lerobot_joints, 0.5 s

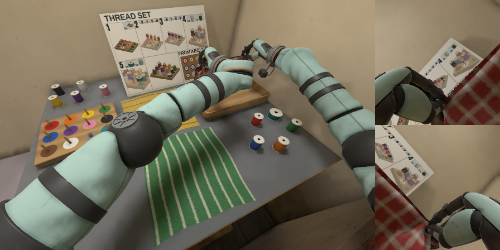R joints 85 47 -34 51 95 -27 -20, 860 -236 134, 65 29 -70, 64 29 71, 0, tips 15 41 101, 18 51 106, 1 42 104. L joints 113 0 -65 30 26 -92 114, 784 -61 138, 65 28 -71, -65 -29 -71, 0, tips 12 -42 100, 19 -48 106, 4 -47 104. Torso joints 95. Base. Head 0 28. Camera 266 -2 384, 67 0 -75, 0 -100 0
{"right_j1.pos": 85.2, "right_j2.pos": 47.3, "right_j3.pos": -33.8, "right_j4.pos": 51.3, "right_j5.pos": 94.7, "right_j6.pos": -26.7, "right_j7.pos": -19.6, "right_grip.pos": 0, "right_thumb_x.pos": 15.0, "right_thumb_y.pos": 40.8, "right_thumb_z.pos": 101.1, "right_index_x.pos": 17.6, "right_index_y.pos": 51.0, "right_index_z.pos": 105.9, "right_middle_x.pos": 1.5, "right_middle_y.pos": 42.0, "right_middle_z.pos": 103.7, "left_j1.pos": 112.9, "left_j2.pos": -0.4, "left_j3.pos": -65.0, "left_j4.pos": 29.9, "left_j5.pos": 26.4, "left_j6.pos": -92.1, "left_j7.pos": 114.0, "left_grip.pos": 0, "left_thumb_x.pos": 12.4, "left_thumb_y.pos": -42.3, "left_thumb_z.pos": 100.1, "left_index_x.pos": 18.8, "left_index_y.pos": -47.9, "left_index_z.pos": 106.0, "left_middle_x.pos": 3.8, "left_middle_y.pos": -47.4, "left_middle_z.pos": 103.7, "t1.pos": 95.1, "forward.pos": 0.0, "left.pos": 0.0, "turn_left.pos": 0.0, "pan.pos": 0.0, "tilt.pos": 28.0}

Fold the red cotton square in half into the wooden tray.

{"right_j1.pos": 82.2, "right_j2.pos": 50.7, "right_j3.pos": -36.9, "right_j4.pos": 56.8, "right_j5.pos": 90.7, "right_j6.pos": -28.5, "right_j7.pos": -10.8, "right_grip.pos": 0, "right_thumb_x.pos": 18.0, "right_thumb_y.pos": 67.8, "right_thumb_z.pos": 82.9, "right_index_x.pos": 16.3, "right_index_y.pos": 23.2, "right_index_z.pos": 91.6, "right_middle_x.pos": 4.3, "right_middle_y.pos": 33.7, "right_middle_z.pos": 97.6, "left_j1.pos": 109.0, "left_j2.pos": 0.1, "left_j3.pos": -61.8, "left_j4.pos": 36.1, "left_j5.pos": 28.4, "left_j6.pos": -98.0, "left_j7.pos": 115.4, "left_grip.pos": 0, "left_thumb_x.pos": 18.0, "left_thumb_y.pos": -65.9, "left_thumb_z.pos": 84.5, "left_index_x.pos": 15.6, "left_index_y.pos": -19.8, "left_index_z.pos": 90.1, "left_middle_x.pos": 4.2, "left_middle_y.pos": -38.7, "left_middle_z.pos": 99.3, "t1.pos": 95.2, "forward.pos": 0.1, "left.pos": 0.0, "turn_left.pos": 0.0, "pan.pos": 0.0, "tilt.pos": 28.0}
